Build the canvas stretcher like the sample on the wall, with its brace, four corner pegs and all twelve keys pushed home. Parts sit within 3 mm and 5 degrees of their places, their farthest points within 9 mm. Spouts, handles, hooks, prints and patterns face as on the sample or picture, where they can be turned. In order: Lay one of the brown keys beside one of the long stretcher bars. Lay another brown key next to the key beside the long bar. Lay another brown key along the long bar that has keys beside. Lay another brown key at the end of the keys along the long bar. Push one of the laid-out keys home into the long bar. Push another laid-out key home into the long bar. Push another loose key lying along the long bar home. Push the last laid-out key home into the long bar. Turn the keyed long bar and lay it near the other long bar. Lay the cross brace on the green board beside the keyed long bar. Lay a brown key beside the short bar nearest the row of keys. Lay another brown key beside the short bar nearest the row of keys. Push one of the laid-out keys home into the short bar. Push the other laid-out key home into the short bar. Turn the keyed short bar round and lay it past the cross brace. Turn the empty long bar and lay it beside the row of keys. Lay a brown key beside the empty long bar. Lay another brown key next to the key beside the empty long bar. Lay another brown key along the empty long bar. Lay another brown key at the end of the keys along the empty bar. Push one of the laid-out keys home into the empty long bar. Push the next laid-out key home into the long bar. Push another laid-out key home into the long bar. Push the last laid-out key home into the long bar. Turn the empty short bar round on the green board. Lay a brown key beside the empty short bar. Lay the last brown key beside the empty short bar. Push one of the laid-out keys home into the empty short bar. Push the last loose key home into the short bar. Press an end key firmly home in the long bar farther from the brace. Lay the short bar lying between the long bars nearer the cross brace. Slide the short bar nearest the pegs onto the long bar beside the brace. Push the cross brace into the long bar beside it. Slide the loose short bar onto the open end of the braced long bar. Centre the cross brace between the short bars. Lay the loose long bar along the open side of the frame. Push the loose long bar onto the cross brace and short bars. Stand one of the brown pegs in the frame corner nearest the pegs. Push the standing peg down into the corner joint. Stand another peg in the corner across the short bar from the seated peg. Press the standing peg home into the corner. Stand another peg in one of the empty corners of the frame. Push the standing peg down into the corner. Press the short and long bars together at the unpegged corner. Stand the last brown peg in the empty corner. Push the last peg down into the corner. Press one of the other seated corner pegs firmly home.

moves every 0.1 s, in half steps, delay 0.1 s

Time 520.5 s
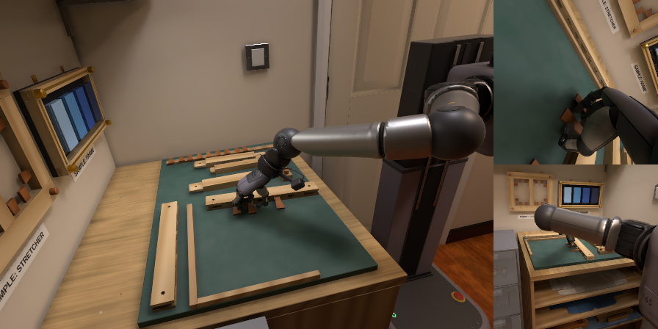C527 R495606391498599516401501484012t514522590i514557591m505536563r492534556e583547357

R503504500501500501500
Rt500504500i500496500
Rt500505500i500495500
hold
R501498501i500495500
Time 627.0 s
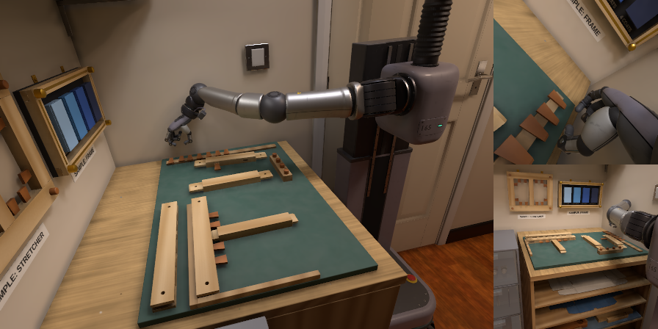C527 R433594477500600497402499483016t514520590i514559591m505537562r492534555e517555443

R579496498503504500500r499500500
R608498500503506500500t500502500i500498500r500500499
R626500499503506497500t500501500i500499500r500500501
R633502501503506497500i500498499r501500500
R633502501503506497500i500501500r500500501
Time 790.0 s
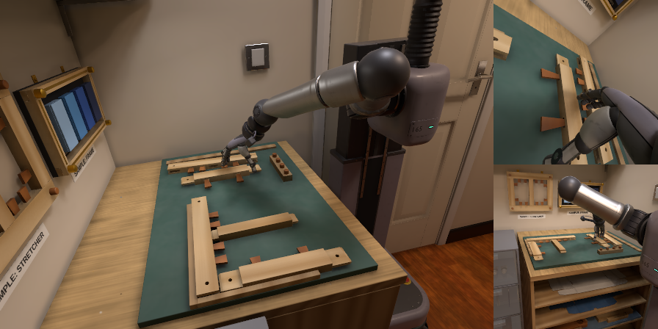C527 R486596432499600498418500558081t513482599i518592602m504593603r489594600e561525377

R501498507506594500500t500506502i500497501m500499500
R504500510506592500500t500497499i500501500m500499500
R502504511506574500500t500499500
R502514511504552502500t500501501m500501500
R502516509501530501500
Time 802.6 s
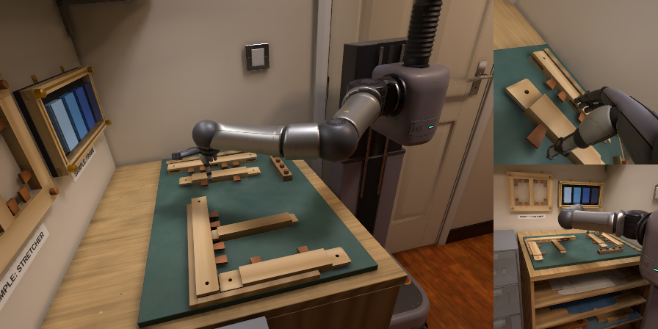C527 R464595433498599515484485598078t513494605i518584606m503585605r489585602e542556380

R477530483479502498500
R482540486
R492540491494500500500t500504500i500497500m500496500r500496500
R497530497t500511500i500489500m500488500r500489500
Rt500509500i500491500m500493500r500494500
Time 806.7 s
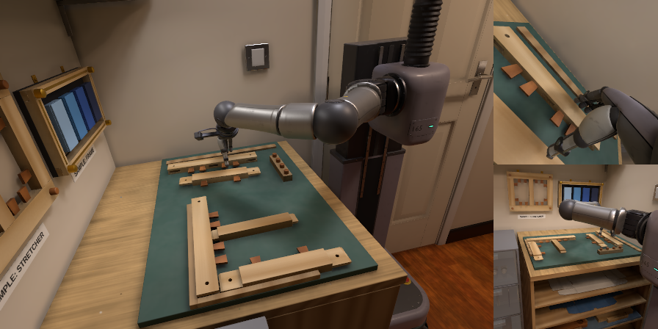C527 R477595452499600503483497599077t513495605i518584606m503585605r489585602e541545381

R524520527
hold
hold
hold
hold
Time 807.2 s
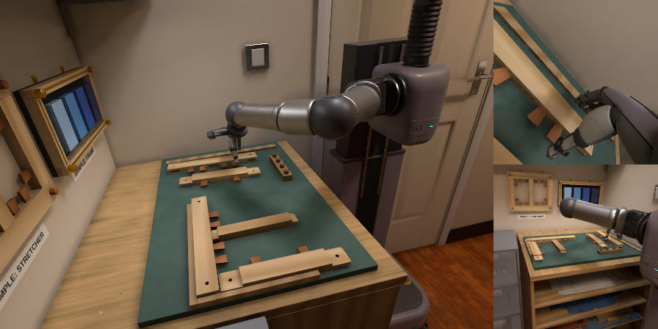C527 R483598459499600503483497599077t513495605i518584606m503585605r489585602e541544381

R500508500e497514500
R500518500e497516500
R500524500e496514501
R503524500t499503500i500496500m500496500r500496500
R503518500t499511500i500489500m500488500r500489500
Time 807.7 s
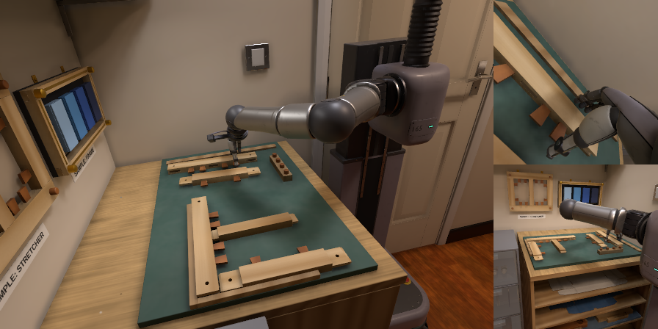C527 R482601458499600503483497599077t513495605i518584606m503585605r489584602e540546381

R503512500t500507500i500494500m500497500r500495500
R501506501t500506500m500499500r500496500
Rt501515500i500493501m500497500r500498500
Rt501526498i499487500m500492499
Rt501526498i499486500m500492500r501495500
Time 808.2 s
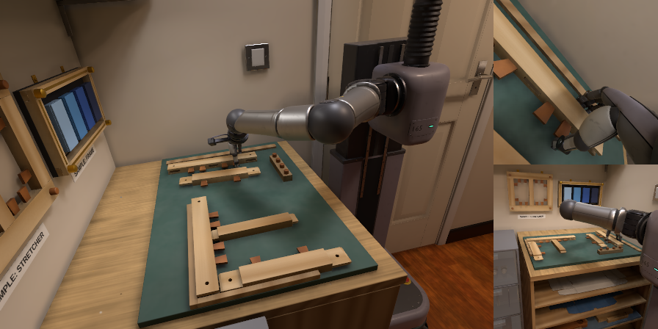C527 R482603459499600503483497599060t513505605i518576606m503577605r489577602e540546381

Rt501527496i499483499m500491499
hold
Rt501527496i500484499r500495500
hold
Rr500495500
Rt501528496
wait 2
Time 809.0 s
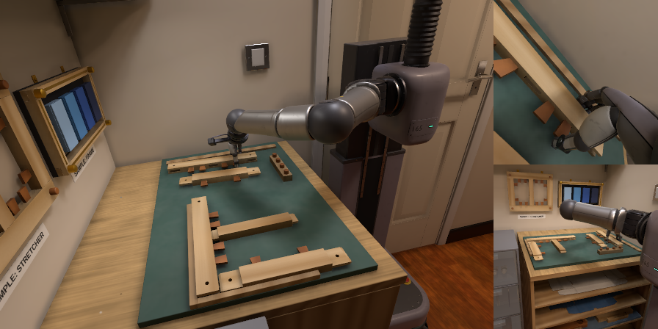C527 R482603459499600503483497599058t513505605i517575606m503576605r489576602e540546382

hold
Rt500528496
hold
Rt500521498i500488500m500494500r500496500
R503498497t500507500i500496500m500498500r500499500
Rt500499500i500501500m500501500r500501500
R503498497t500498500i500502500m500502500r500502500
Rt500497500i500503500m500504500r500504500
R501498499t500497500i500504500m500504500r500505500
Rt500493500i500507500m500506500r500507500
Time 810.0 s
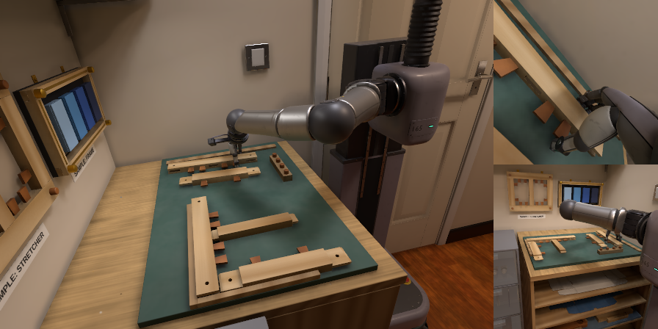C527 R483603458499600503483497599065t513501605i517578606m503579605r489579602e540546381

Ri500505500m500505500
hold
Rt500498500
hold
R503490500
R503474500
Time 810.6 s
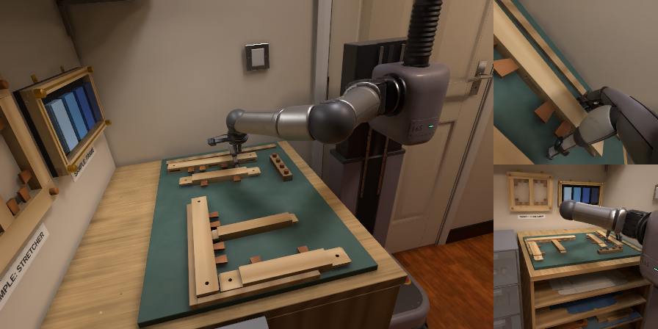C527 R482603458499600503483497599078t513494605i518584606m503585605r489585602e540546381

R503462500
R503456500
R503464500
R501476499
hold
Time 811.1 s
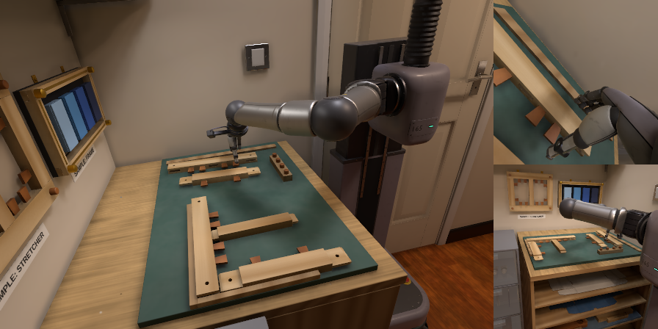C527 R483597458499600503483497599078t513494605i518584606m503585605r489585602e541545381

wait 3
Ri500501500
Rt499499499i501502499m501501500r500493500
Rt500497499i502503499m501503500r501470495
Rt500496499i502504499m502504500r502454477
Rt500496499m502504500r502460457
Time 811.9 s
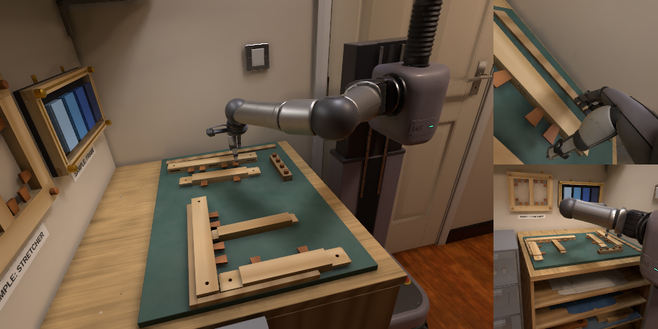C527 R483596458499600503483497599080t513493604i518586605m504586605r489573602e541544381

Rr503479463
hold
Rr500499494
Rr500500496
R497492494r500501497
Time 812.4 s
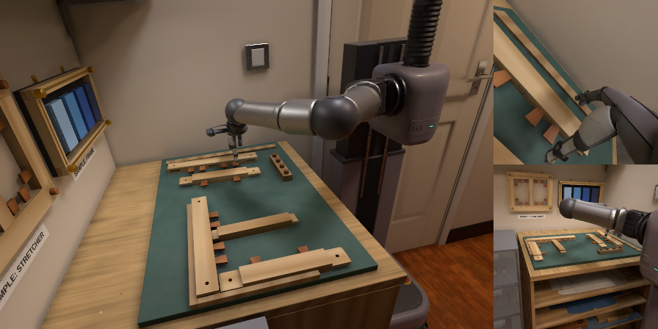C527 R483596458499600503483497599081t513489603i520589604m506589605r492533558e541544381

R492484483499500499500
R481480455499502499500t500513501i500492501m500491500
R467484425497502500500t500517501i500488501m500488500
R455490403497502500500i500487500m500488500
R453496394496504498500t500505500i500490500m500490500
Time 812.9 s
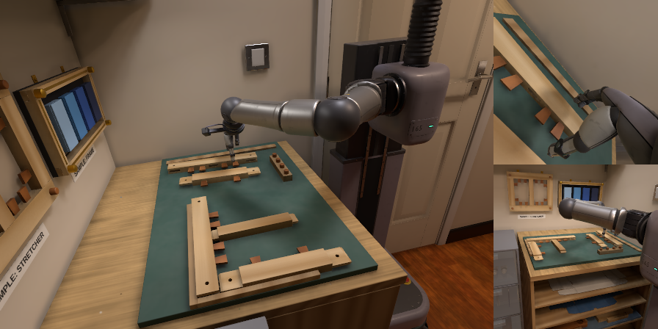C527 R480594452500600502484498599069t513500604i520581606m506582605r492534556e543545380

R461506409496504498500t500503500i500495500m500495500
R472518436t500503500i500499500m499500500
R486520464t500502500i500499500m500498500e497520500
R494516484m500498500e501514499
hold
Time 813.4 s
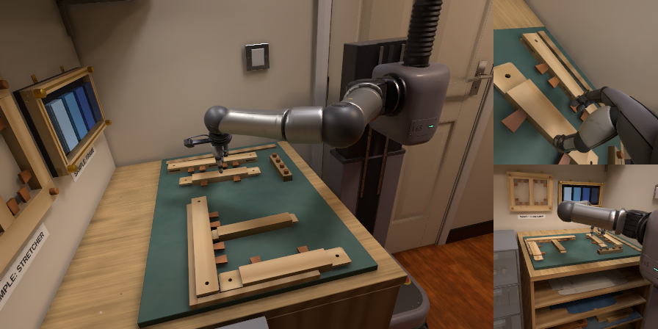C527 R472596435501600500486500599053t513507604i520572605m505573605r492534556e544549379

hold
hold
hold
R501512501
R500524500499500501500
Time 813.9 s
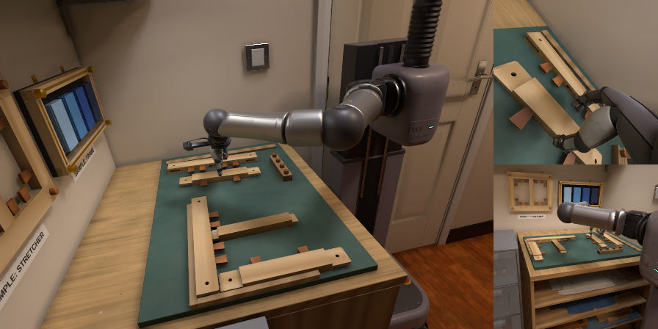C527 R472597435501600500486500599052t513507604i520572605m505572605r492534556e544549379

R500534500
R500534500
R501524501
hold
hold
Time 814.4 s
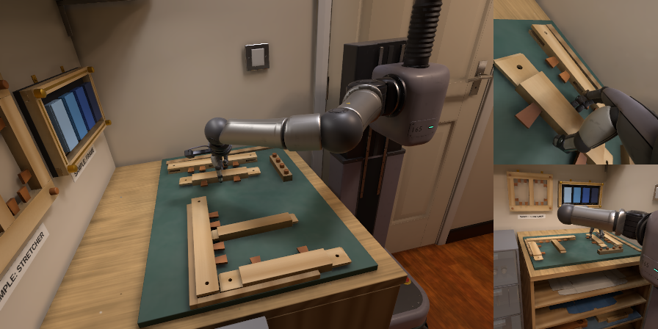C527 R471603435500600500486500599052t513507604i520572605m505572605r492534556e544550379

Rt500504500i500496500m500496500
Rt500505500m500495500
Rt500505500i500495500m500495500
Rt500504500i500495500m500495500
Rt500504500i500495500m500495500
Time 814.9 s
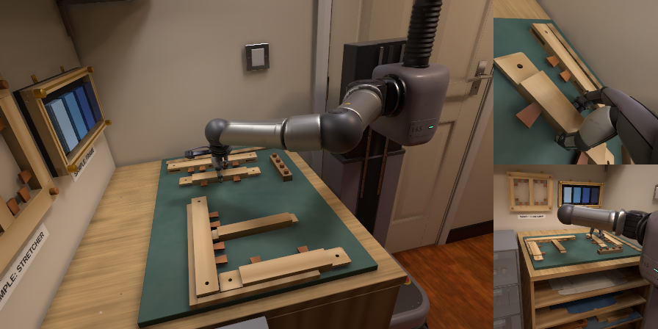C527 R471603435500600500486500599043t513512604i520567605m505567605r492534556e544551379

Rt500504500i500495500m500495500
Rt500499500i500495500m500495500
Rt500503500i500498500m500498500
Rt500511498i500497499m500497498r500500498
Rt501519497i500495499m500495498
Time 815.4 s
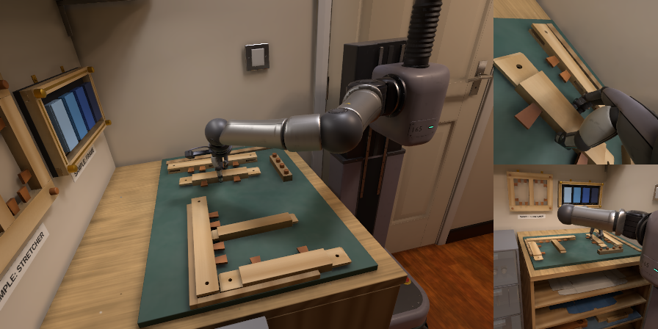C527 R471603435500600500486500599037t513513604i520562606m505562605r492534555e544550379

Ri499493499m500493498r500500497
Rt501518497i499491499m500491498
Ri499490498r500500498
Rr500500498
Rr500500498
hold
Rr500500498
R503486500
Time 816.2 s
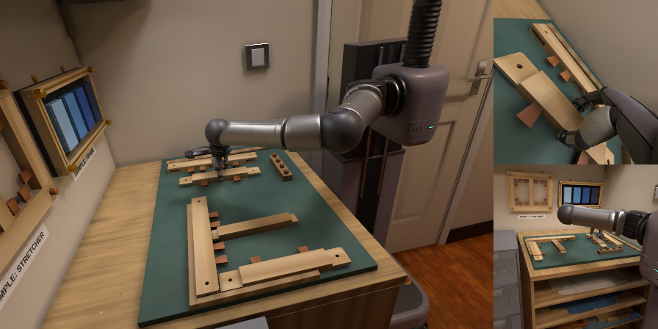C527 R471603435500600500486500599035t513515605i520562605m506563605r492534550e544550379

R501466499
R510442491t502518496r500501498
R525426477500498500500
R546430456e554484473
R567452431500496500500
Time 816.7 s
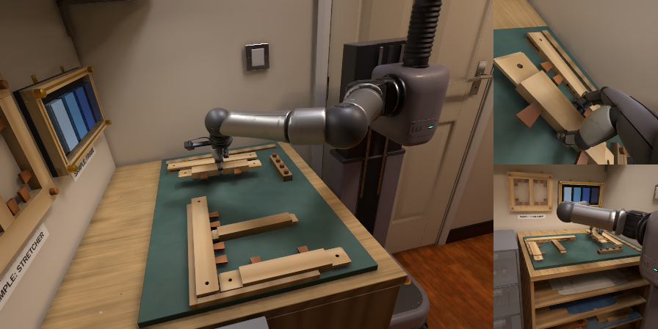C527 R474593432500600499485501599035t513515605i520562605m506563605r492535548e548547377

R584476414500496500500r499501499
R593492406501494499500
R594498407501494499500
R588502412500494500500e606514480
R571512430500496500500
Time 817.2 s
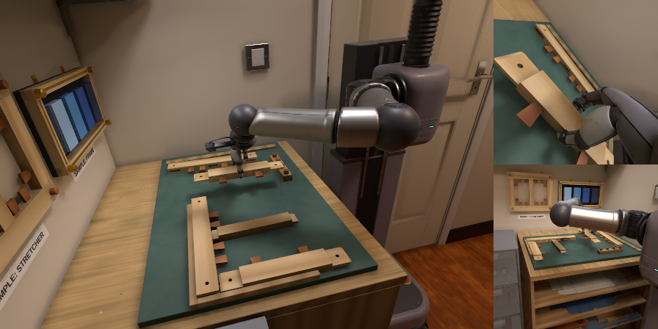C527 R490590415500600500482500598035t513515605i520562605m506563605r491536547e565547370

R551524452
R528538472
R513548488
R506550497
R503548500
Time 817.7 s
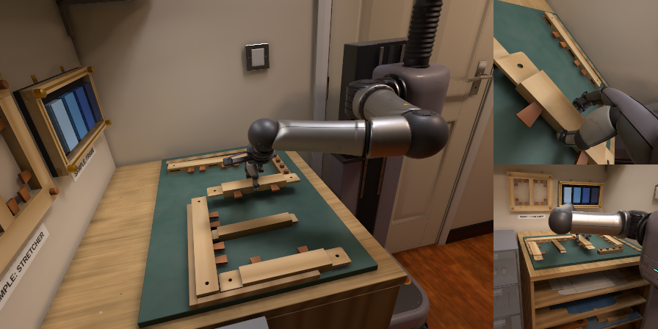C527 R498597407500600500480500598035t513515605i520562605m506562605r491536547e578551369

R503536500
R503522500
R501508501
hold
hold
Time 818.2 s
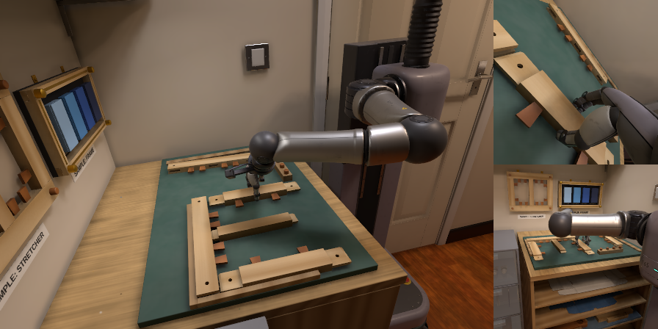C527 R498603407500600500480500598035t513515605i520562605m506563605r491536547e578554369

R500498500
R499498496
hold
hold
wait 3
R501498499
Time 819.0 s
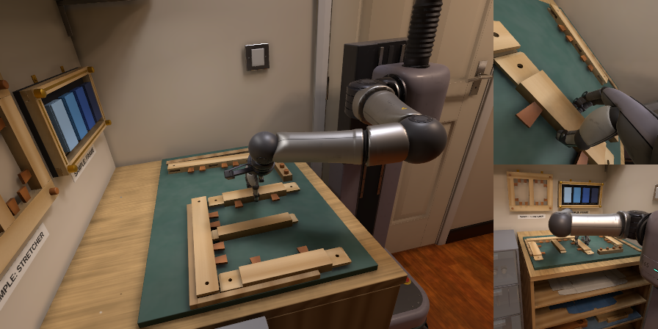C527 R498603406500600500480500598035t513515605i520562605m506563605r491536547e578554369

hold
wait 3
R497498500
R492498500
R489498499e487508501
R489498499
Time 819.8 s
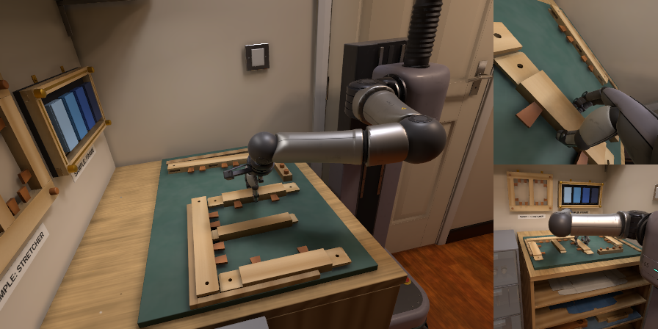C527 R497603406500600500480500598035t513515605i520562605m506563605r491536547e576554369

hold
hold
Rt504518496
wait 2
Rt502509499i500495499m499495499
Rt499500500i500499500m500499500
Rt500499500i500502500m500501500
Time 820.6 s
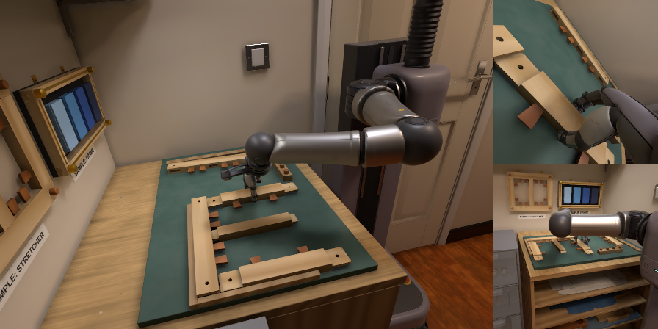C527 R496603406500600500481500598036t511514605i519563605m505563605r491536547e576555369

Rt501498500i500503500m501503500
Rt501497500i500504500m500504500
Rt501494500i500506500m500507500r500499502
Rt501495500m500505500r501498505
Rt501498500r501498505
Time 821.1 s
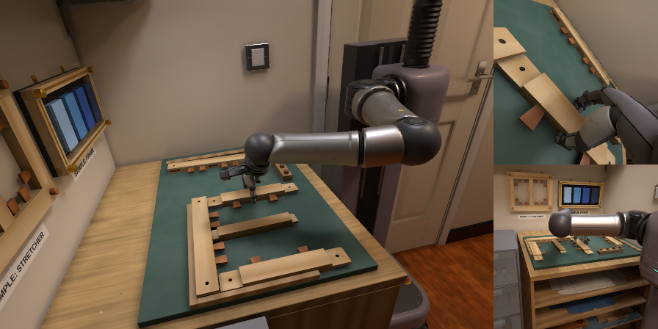C527 R495603406500600500480500598045t512510605i520567605m506568606r491536547e575555369

Rr500499505
Rr500500504
R501488501
R501470501r500500502
R501454501
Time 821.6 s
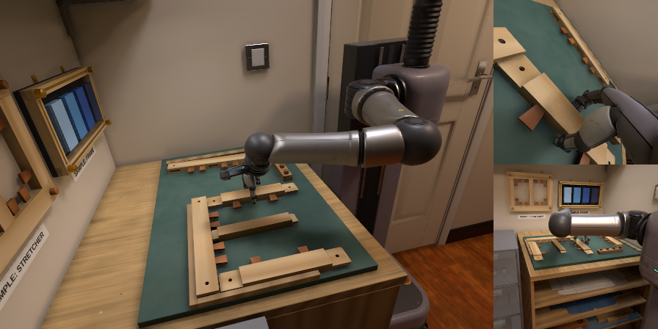C527 R495602406500600500480500598050t512508605i520570605m506570606r492534555e576554369

R501446501
R501454501
hold
R503486500
hold
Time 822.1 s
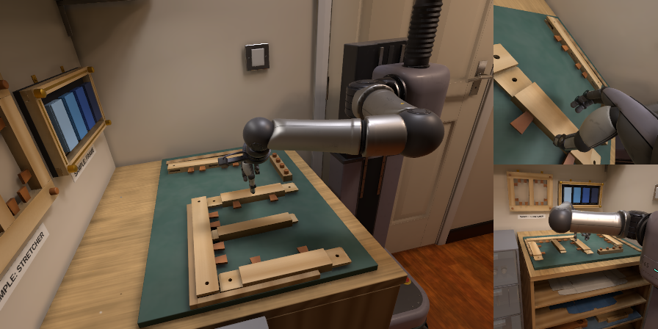C527 R495594406500600500480500598050t512508605i520570605m506570606r492534555e576550369

hold
hold
B500501500
B503508500
B508521499
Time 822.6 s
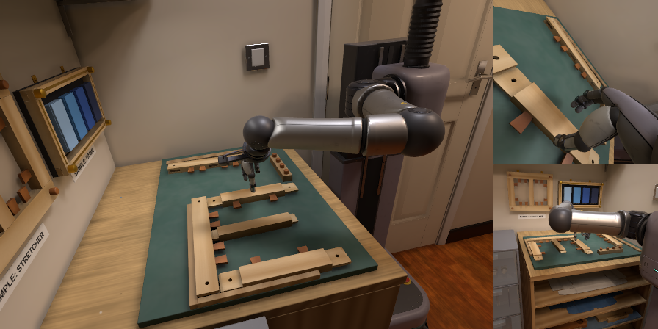C527 R496594405500600500480500598050t512508605i520570605m506570606r492534555e577550369

B513536498
B516546498
B518552498
B518552498
B516546499
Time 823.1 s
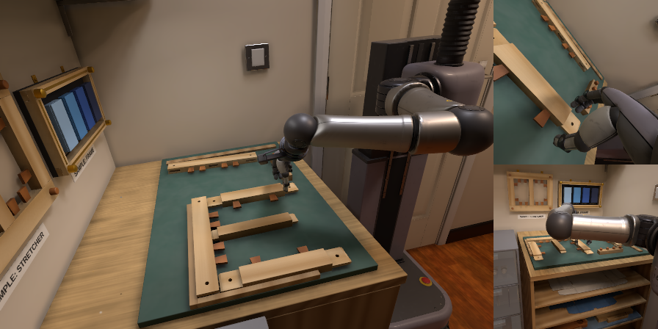C527 R522593403500600500481500598050t512508605i520570605m506570606r492534555e602550365

B512536499
B508523499
hold
hold
Rt500499500i500501500m500501500 B500500500
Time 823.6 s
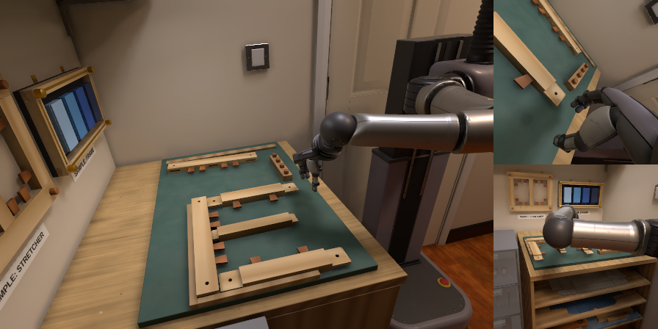C527 R533594401500600500481500598050t512508605i520570605m506570606r492534555e613550364

R495500510500494500500t500491500i500510500m500509500
R499496517500486500500t500486500i500514500m500514500
R489498526500474500500
R477502537500466500500
R472502544500460500500
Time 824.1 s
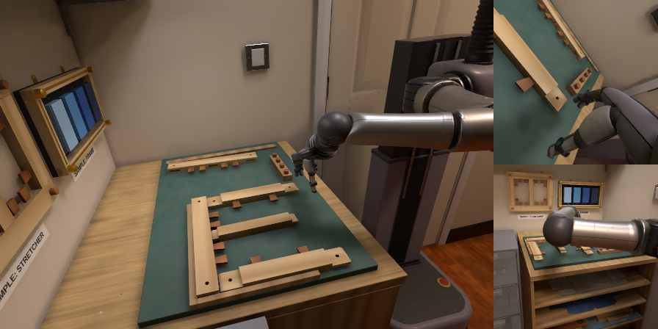C527 R531594405500600500470500595077t512494605i520584605m506584606r492534555e613548364

R475502547500456500500
R474502545497454500500e478464506
R474502545499454499500e471458510
R472502547500456500500
R474502545500456500500
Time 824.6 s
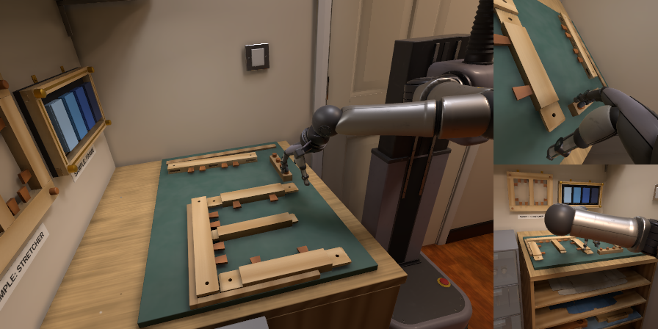C527 R525595414501600499442501581078t512494605i520584605m506584606r492534555e608540366

R478502539500462500500
R484506530500468500500
R490516522500478500500
R493524517
R495520510
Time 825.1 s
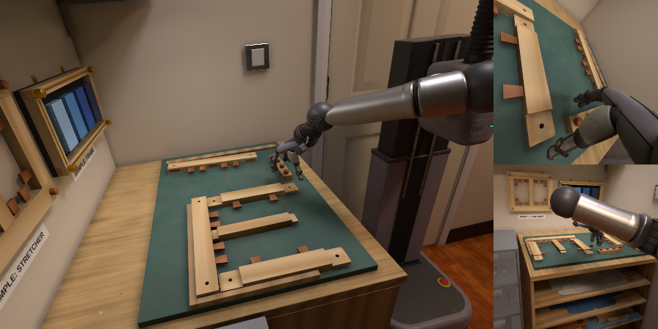C527 R522597420502600499426502568078t512494605i520584605m506584606r492534555e601531370

hold
hold
R503500500
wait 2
R504510499501504501500t500503501i500499501m500499500
R506520500501508504500t500509502i500495501m500496500r500500498
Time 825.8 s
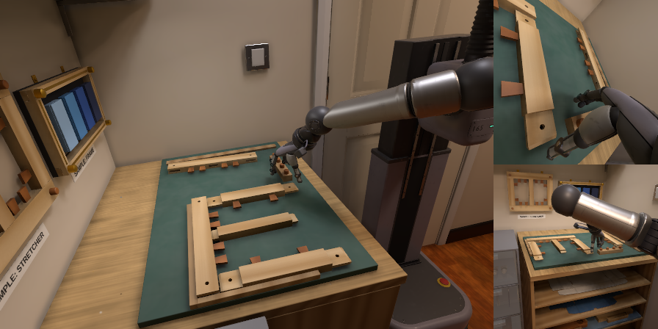C527 R521599420502600499426502567078t512494605i520584605m506584606r492534555e600531370

R506526500t500503501i500498500m500498500r500500499
R506526500t500510501i500495500m500495500r500500499
R503526500499502499500t500495499i500503499m500502500r500500501
R501526501496502496500e483508502
R501528501495500494500t500492498e481504503
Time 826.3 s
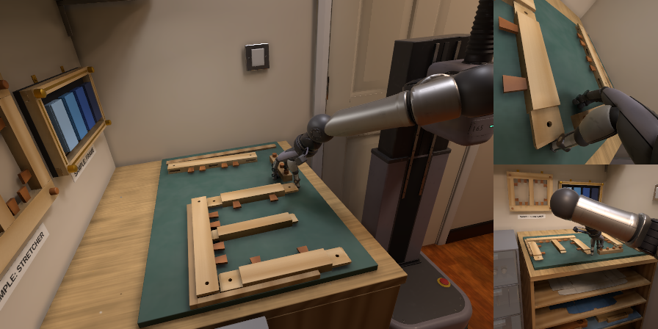C527 R522604420500600500428500570069t512500606i520581606m506580605r492534555e599533369

R501534501495502494500t500498499i501500500m500502501
R497534500495508494500t500505501i500497501m499498501
R496534498493518493500t500515502i500492501m499493501r500500498
R492534497493524493500t501525502i499487501m499489501
R490534495492528494500t502532500i499484501m499484500r500500497
